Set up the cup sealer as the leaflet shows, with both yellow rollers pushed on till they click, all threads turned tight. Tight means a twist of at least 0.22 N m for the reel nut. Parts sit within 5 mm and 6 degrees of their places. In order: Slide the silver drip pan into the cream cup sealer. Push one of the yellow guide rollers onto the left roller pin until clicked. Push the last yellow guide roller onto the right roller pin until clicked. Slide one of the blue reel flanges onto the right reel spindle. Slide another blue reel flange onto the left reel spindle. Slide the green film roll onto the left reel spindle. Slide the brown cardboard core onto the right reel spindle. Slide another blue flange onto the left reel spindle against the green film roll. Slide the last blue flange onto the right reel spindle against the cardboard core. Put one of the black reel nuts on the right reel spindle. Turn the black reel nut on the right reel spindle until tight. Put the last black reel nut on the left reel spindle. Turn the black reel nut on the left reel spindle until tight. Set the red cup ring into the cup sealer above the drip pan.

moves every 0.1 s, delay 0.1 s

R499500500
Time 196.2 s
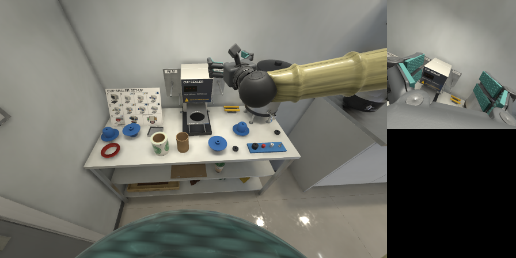C547 R529555382483507598598487518112e648514291

B500500505
B500500517
B500500532
R497500501 B500500547
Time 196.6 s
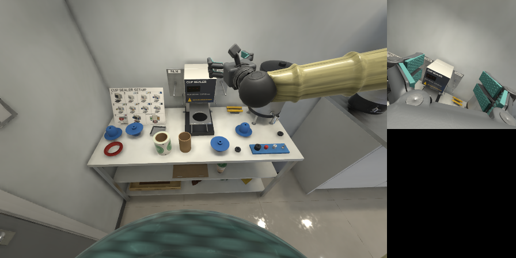C547 R529554382483507598598487518112e648514291

B500500558
R497500501 B500500565
B500500569
B500500567
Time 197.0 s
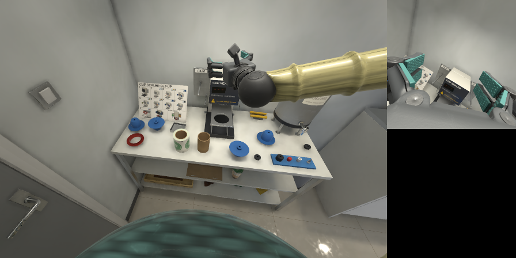C547 R529555382483507598598487518112e648514291

B500500562
B500500552
B500500539
R501499499 B500500523
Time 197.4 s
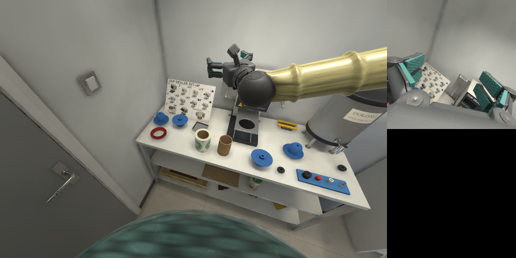C547 R529555382484508598598487517112e648514291

R502499498 B500500509
R503500498
hold
hold
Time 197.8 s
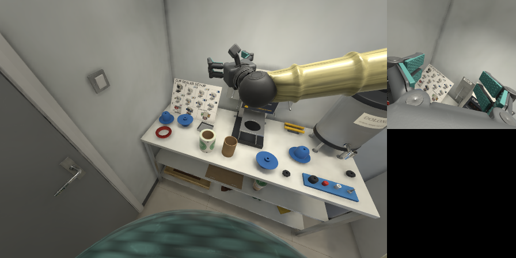C547 R529555382483507598598487517112e648514291

R498500501
hold
hold
R497514506497502501500
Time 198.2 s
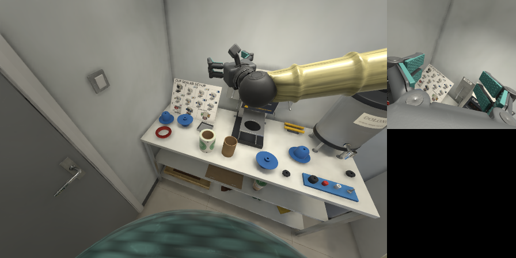C547 R529555382484508598598487517112e648514291

R493529514493505502500
R488542522490508502500
R486550526489509502500
R485553527489510503500
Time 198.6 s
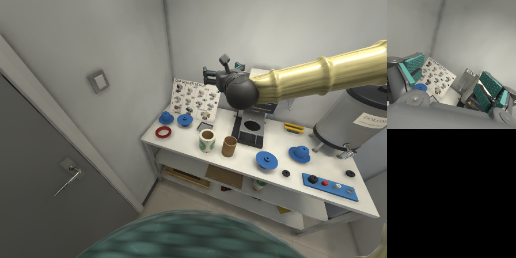C547 R525572390493520598599492509112e637515306

R486552527489511503500
R486552528490511502500
R485552529491510502467
R484552528491510503500
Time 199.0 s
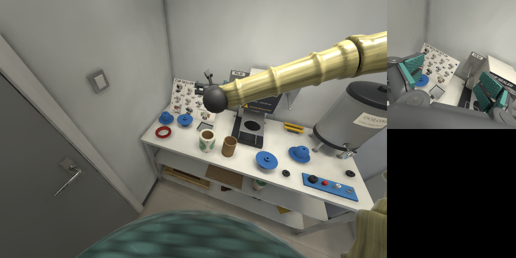C547 R519595403508535593600496493110e620523325

R485552528492511503500
R486552528493511503500
R485553528493511503500
R486552527493510502500
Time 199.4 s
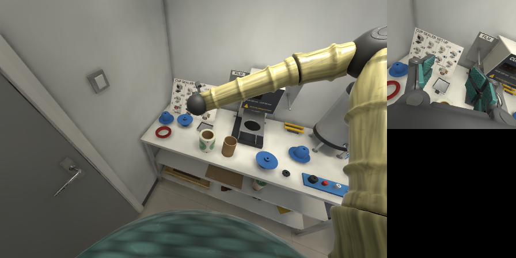C547 R512622417523547585597499474079e604537340

R486552527494510502500
R487552526495510502500e465534522
R488553525495510502500
R489554524496510502500
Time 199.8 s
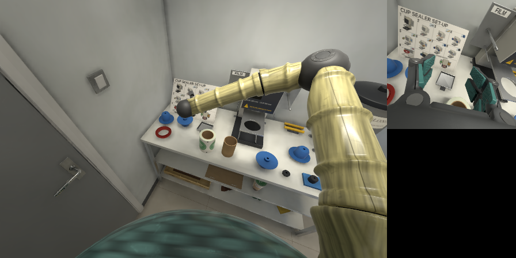C547 R507642427533554577592499461079e588553350

R491556523497510502500
R493556521498510501500
R495556518499509501500
R498558513500508501500
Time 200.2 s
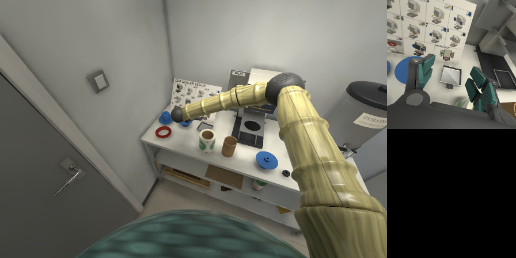C547 R503668437544557569585499447079e574573356

R502558508501507500500
R506551503502505499500
R507539499
R506525497501501500500
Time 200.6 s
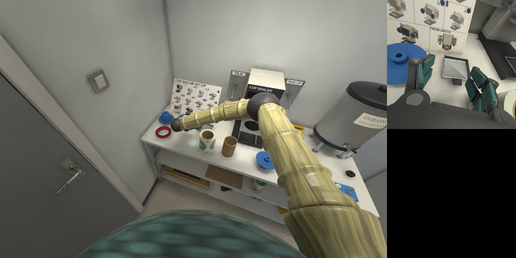C547 R505690438550556566580499440079e566590356

R504514497501501501500
R502507499
hold
R500500500
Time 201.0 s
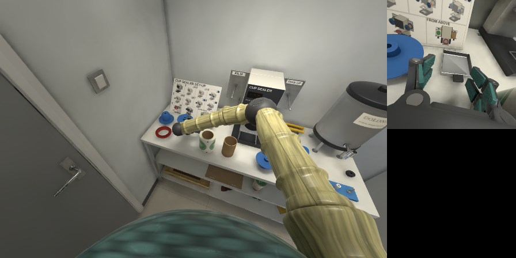C547 R506694438550556566580500440079e566593356

hold
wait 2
R505507501
R510515502500500499500
R512521502
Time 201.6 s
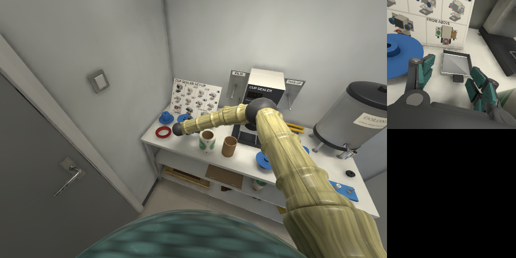C547 R508698438550556566580500439079e567595356

R511521502
R508519501
R505513500
R502506500
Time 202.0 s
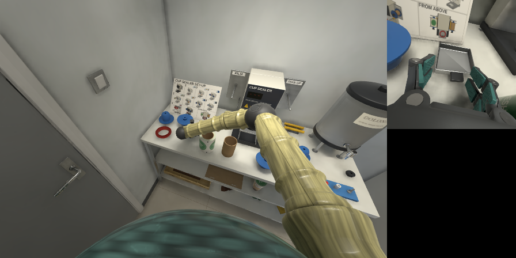C547 R512706439550556566580500439079e567600355

hold
hold
R500499500500500500460
R500499500500500500460
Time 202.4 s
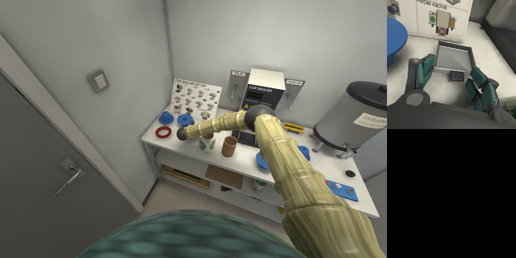C547 R512706439550556566580500440074e567601355

R500500500500500500460
R500500499500500500460
R500500500500500500460
R500500500500500500490
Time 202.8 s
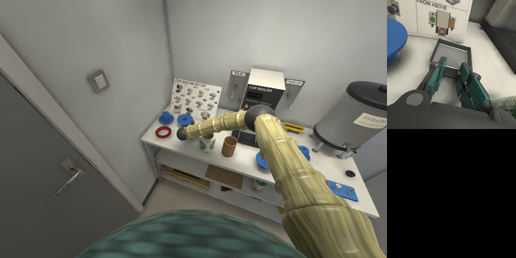C547 R512706439550556566580500440031e567601355

R500500500500500500490
R500500500500500500490
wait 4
R500500500500500500510
R500500500500500500508
hold
hold
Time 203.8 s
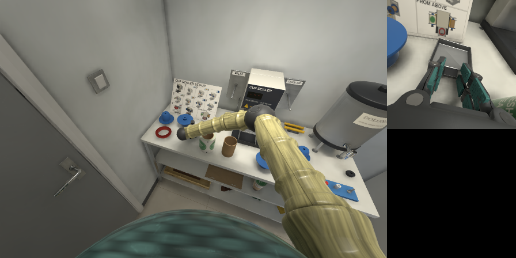C547 R512706439550556566580500440039e567601355

R500500501500498500500
R502500502500496501500
R503499502500496501461
hold
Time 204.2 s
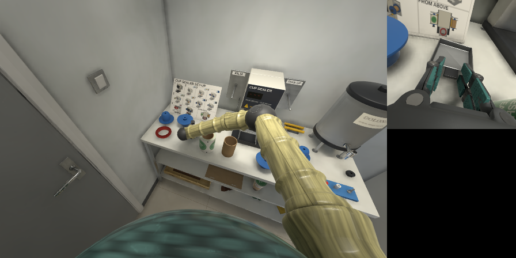C547 R513706440547556568582500443031e569600355

hold
hold
hold
hold
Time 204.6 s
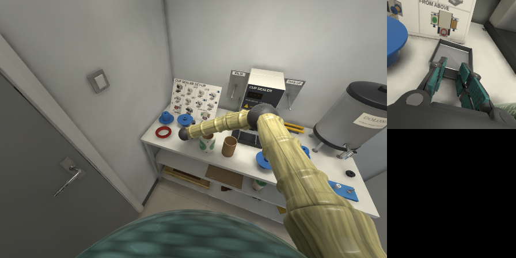C547 R513706440547556568582500443031e570600355

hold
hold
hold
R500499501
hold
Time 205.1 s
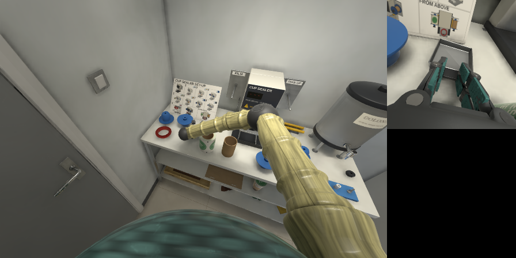C547 R513706440547556568582500443031e570599355

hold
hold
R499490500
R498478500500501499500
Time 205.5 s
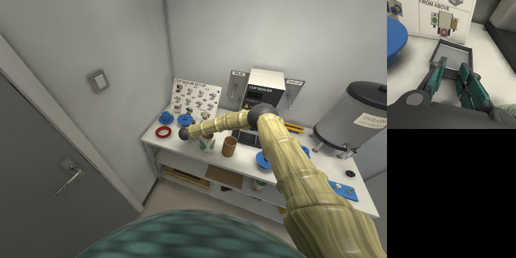C547 R513705440547556568582500443031e570598355

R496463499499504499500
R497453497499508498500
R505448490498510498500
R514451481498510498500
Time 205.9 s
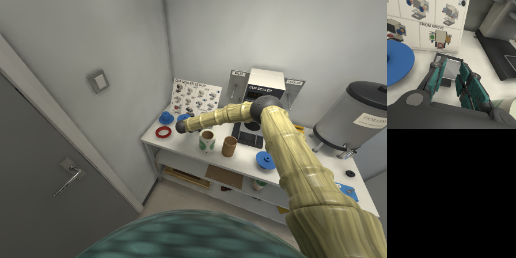C547 R513686438554556563577498436013e572587356

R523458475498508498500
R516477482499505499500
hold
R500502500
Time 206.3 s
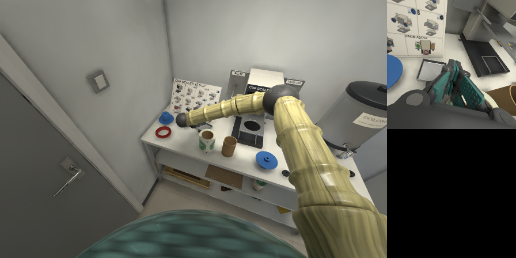C547 R519674431559556558572496430000e578579356

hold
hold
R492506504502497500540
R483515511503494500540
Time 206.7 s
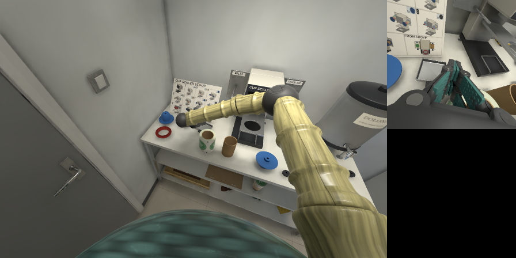C547 R516677433557555560574497432006e577580356

R478523515503492500540
R478526515504491500533
R485530509504492500500
R494534503503495500500
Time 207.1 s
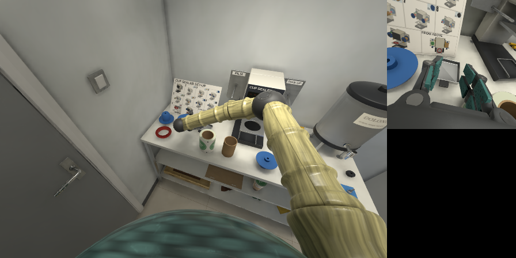C547 R509687438551552568580499440049e569588357

R499527500
R501516499
R501507498500499500500
hold
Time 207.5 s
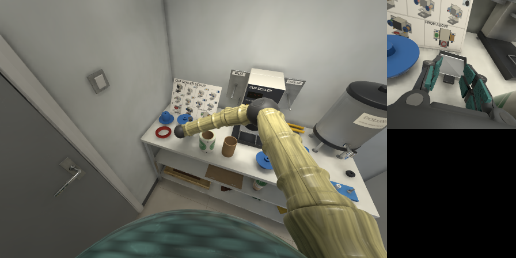C547 R509695438550551570581500442049e568594356

hold
hold
R502507501
R505515503500499500500
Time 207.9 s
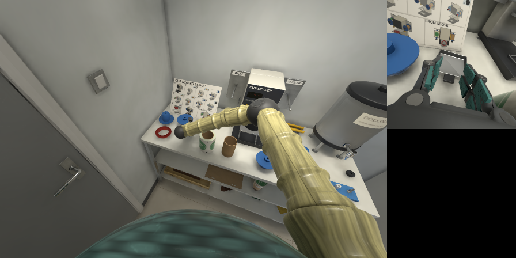C547 R509697438550551570582500442049e568594356

R506521504
R506521504
R504517502
R503511502
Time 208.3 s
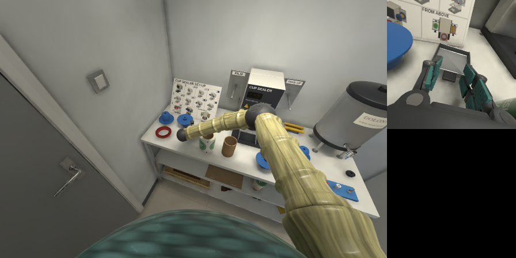C547 R512705439549551570582500443049e567600355

hold
R500502500
hold
R500500499500500500460
R500499500500500500460
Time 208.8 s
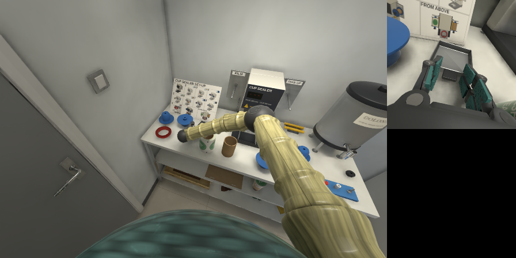C547 R512707440549551570582500443049e567601355

R500499500500500500460
R500500500500500500469
hold
hold
hold
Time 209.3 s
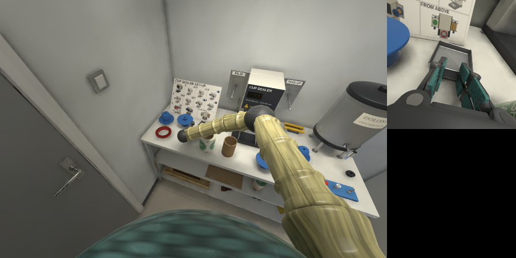C547 R512707440549551570582500443031e567601355

hold
R500497500
R500494500
R500489500
R500486499
R499485500
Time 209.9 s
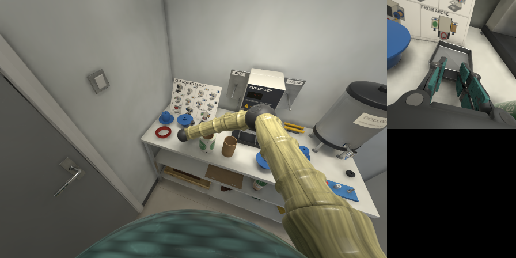C547 R512704440549552570582500443031e568598355

R499486500
R500489500
R500493500
hold
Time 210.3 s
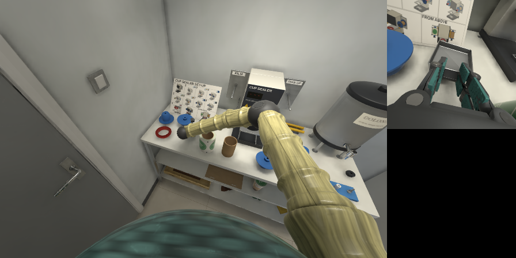C547 R512698440549552570582500443031e570595356

hold
hold
R499485499
R499469498499500499500
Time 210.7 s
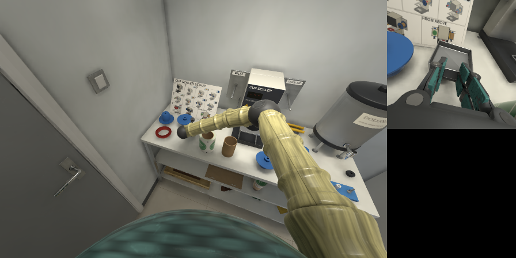C547 R512694439549552570582500443031e570594356

R501457493498501499500
R506453486497502499500
R515454480497503499500
R523460474497503499500
